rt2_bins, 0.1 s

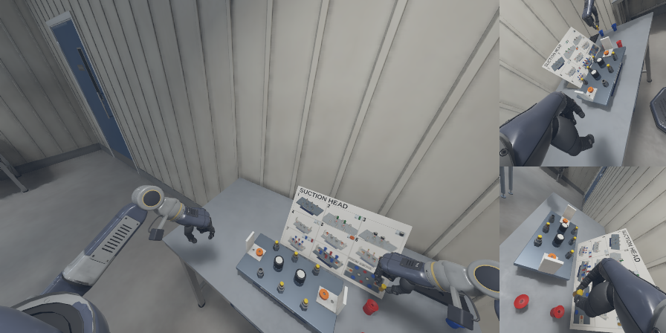R 438 -302 207, 0 0 -100, 61 79 0, 1, tips 15 33 124, 16 55 126, 7 45 63, -10 43 56, -22 42 51. L 423 272 242, 0 0 -100, -50 87 0, 22, tips 15 -21 124, 15 -73 125, 6 -43 74, -10 -40 66, -21 -39 60. Base. Camera 120 22 765, 82 21 -54, 25 -97 0

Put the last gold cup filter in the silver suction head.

0 128 146 127 127 128 142 255 128 128 128 128 128 128 128 128 128 128 128 128 128 128 128 128 128 128 128 128 128 197 128 128 128 128 128 128 128 128 128 128 128 128 128 128 128 128 128 128
